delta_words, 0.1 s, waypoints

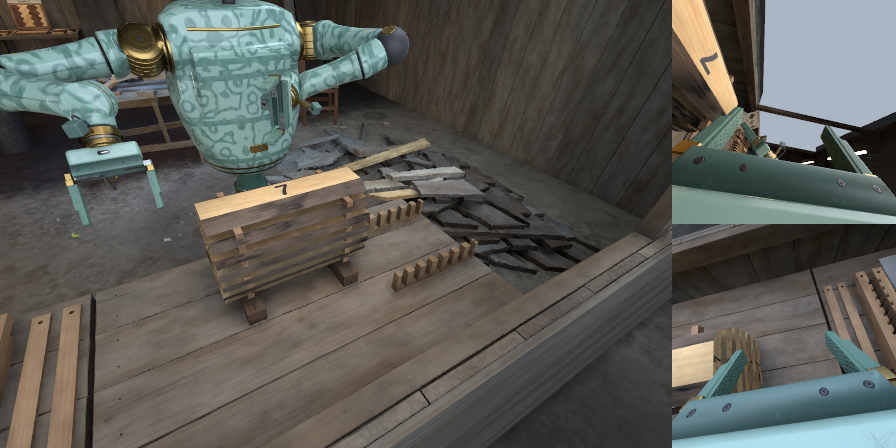R -387 365 494, 32 76 -57, -87 -1 -49, 110. L -144 258 722, -15 1 -99, 0 -100 -1, 109. Base. Camera 671, 2 61 79, 100 -3 0

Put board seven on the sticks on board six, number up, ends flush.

done
